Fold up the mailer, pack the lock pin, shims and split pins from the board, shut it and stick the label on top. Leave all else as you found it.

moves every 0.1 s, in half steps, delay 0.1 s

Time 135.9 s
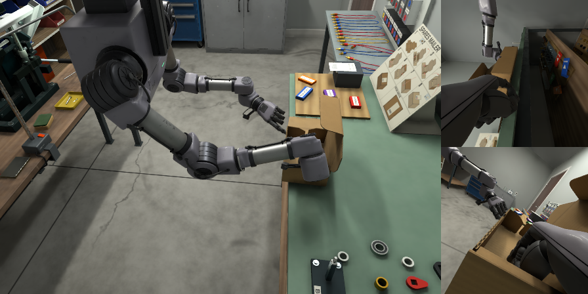C542 R562701446502594533526468591000t521544580i520547624m505543574r489540566l473537560e479665418 L558711512582551475501542591000t533422594i526390621m505460564r489462559l473464554e442673553

L517472497488520518500
L521470496487524522500
L524466495487526524500
L524460493488526526500
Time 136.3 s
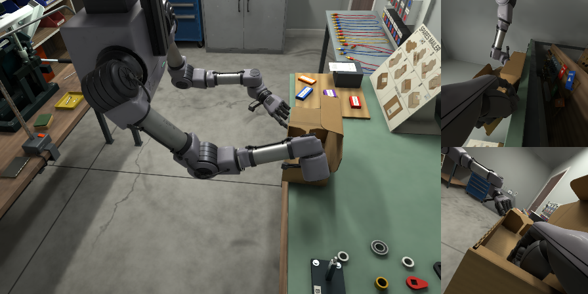C542 R562701446502595533526468591000t521544580i520547624m505543574r489540566l473537560e479665418 L562705510568560457510551586000t533422594i526391622m505460564r489462559l473464554e455670556

L522458494490526528500
Ri500504501 L522456494495526532500i500498499
Ri500505501 L520456494499526533500i500497499
L516458491503522533500
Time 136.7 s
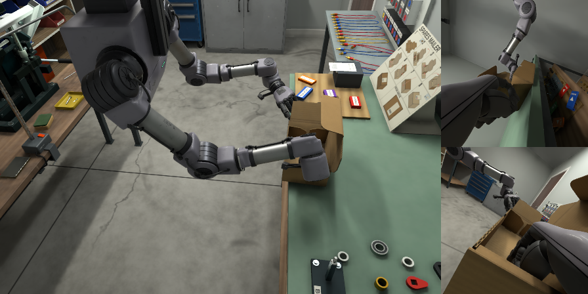C542 R563701446502595533526468591000t521544580i520547624m505543574r489540566l473537560e479665418 L565697509548568445513556582000t533422594i526392622m505460564r489462559l473464554e466668556

L514460491505522534500i500497499
L515460489507524532500i500497499
L516460485510524531500
Ri500505501 L514460481512524531500i500497499
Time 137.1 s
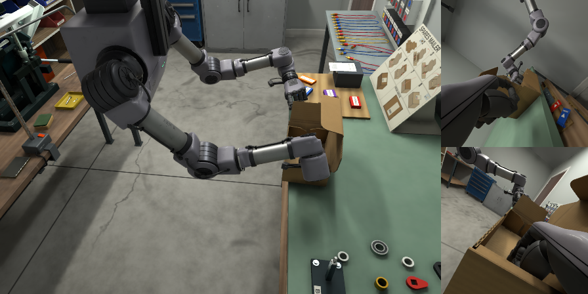C542 R563701446502595533526468591000t521544580i520547624m505543574r489540566l473537560e479665418 L567689507522579442514556582000t533422594i526391622m505460564r489462559l473464554e481663551

L513460478514524532500i500497499
Ri500506501 L511462476516524530500
L511466478513522523500
Ri501507502 L505482485507512514500
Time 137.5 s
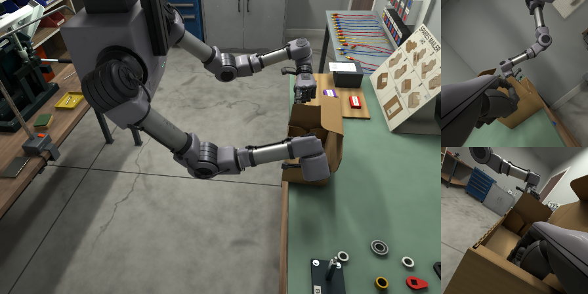C542 R563701446502595533526468591000t521544580i520547624m505543574r489540566l473537560e479665418 L569681502495586449517551584000t533422594i527389621m505460564r489462559l473464554e498656541

hold
Ri501507502 L496502501
Ri501508502
Lt500501501i500501500
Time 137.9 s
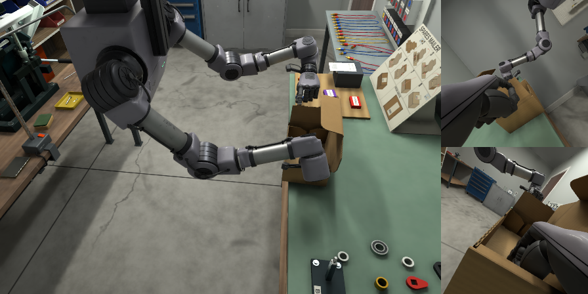C542 R562701446502595532526468591000t521544580i520548625m505543574r489540566l473537560e479665418 L569680501490586451518550585000t533422594i527388621m505460564r489462559l473464554e502652538

Lt499512512i500502501m500501508
Ri501508502 Lt495536527i500504502m500496532r500500502l500500501
Ri501509502 Lt490562530i499505503m500469554r500499504l500500503
Ri501509502 Lt486567517i499507503m500435548r500498506l500499504
Ri501509502 Lt487553502i500504502m500441525r500498506l500499504
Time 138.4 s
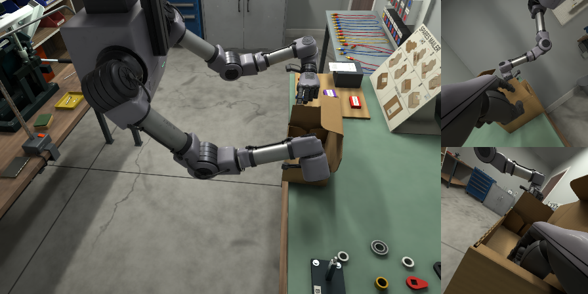C542 R562701446502595532526468591000t521544580i521548625m505543574r489540566l473537560e479665418 L569680501490586451518550584018t528457622i526393623m505455600r489462561l473464555e502652538

Ri501509502 Lt492531495i500499500m500467505l500499503
Lm500488499
Ri501510502 Lt499506498i500497499
Ri501510502 L500498500t499495501i500501501m500501500
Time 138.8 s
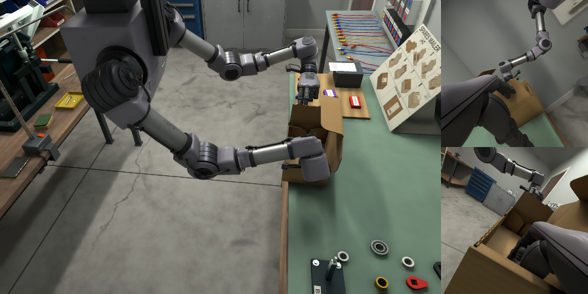C542 R562701446502595532526468591000t521544580i521549625m505543574r489540566l473537560e479665418 L569680501490586451518550585096t516510623i526396625m505396626r489460566l473463559e502652538

Ri501510502 L501492488502502500500t500490501i499505500m500506500
Ri501510502 L500484471502504498500t500491501i499509500m500510500
L497484465500504500500t500494500i499506500m500510500
L493490468t500496500i499505500m500505500
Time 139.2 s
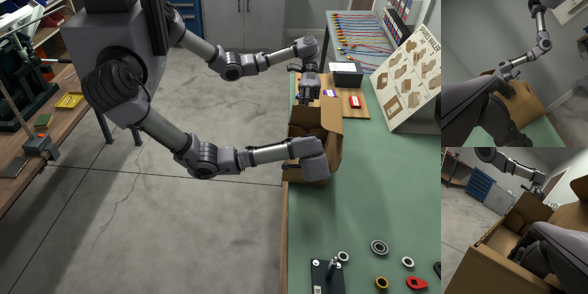C542 R562701446502595532526468591000t521544580i521549625m505543574r489540566l473537560e479665418 L570678498490587451519550585086t515502624i525402625m505401625r489460566l473462560e503652536

Ri501510502 L491496474m500501500
Ri501510502 L491500474502500500500t500492501i500505501m500502500r500500499l500500499
Ri501510502 L492500478t500499500i500502500m500501500l500500499
Ri501510502 L494502480m500501500l500500501
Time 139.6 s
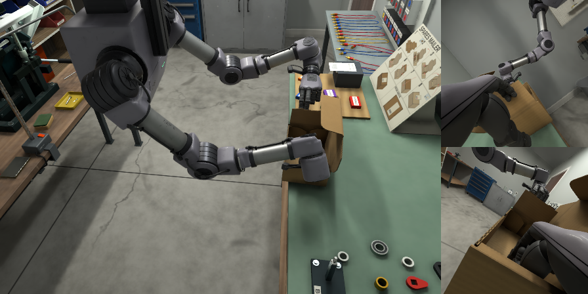C542 R562701446502595532526468591000t521544580i521549625m505543574r489540566l473537560e479665418 L569677492489587452519550585075t515497624i525408625m505407625r489460566l473462559e502654532

Ri501510502 L493508484l500500501
Ri501510502 L493510484r500500501
L494510482502500500500
L494508482506500499500i500498500
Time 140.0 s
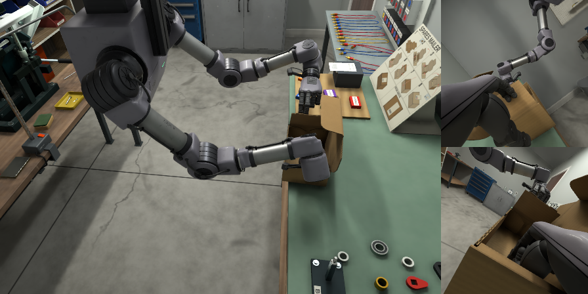C542 R562701446502595532526468591000t521544580i521549625m505543574r489540566l473537560e479665418 L567678487489587452520550585074t515498624i525409625m505408625r489460566l473462560e501655529

L493508476511500498500
L491508474513500497500
L494506480
Li500497500m500499500
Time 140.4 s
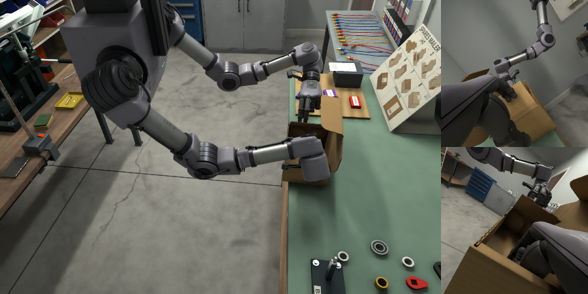C542 R562701446502595532526468591000t521544580i521549625m505543574r489540566l473537560e479665418 L567679483490590457520544587073t515498624i524410625m505409625r489460566l473462560e500657525

hold
hold
Ri501511502 L495508487509500498500t500498500i500501500m500501500
L490518471515500497500t500494500i500504500m500505500
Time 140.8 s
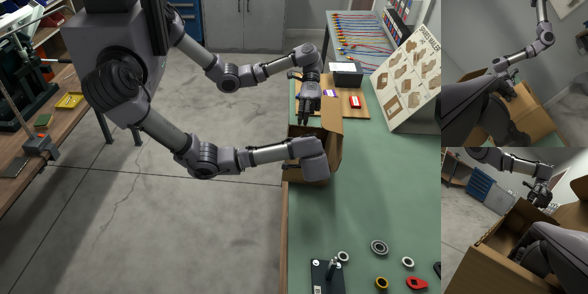C542 R562701446502595532526468591000t521544580i521549625m505543574r489540566l473537560e479665418 L566679482490590458520543588074t515498624i525408626m505409625r489460566l473462560e500657523

Ri501511502 L488530463519500496500m500505500
L491536467521500496500t500494500i500504500m500505500
L492536478528500494500t500495500i500505500m500505501
L495532487532500493500t500495500i500505500m500505501
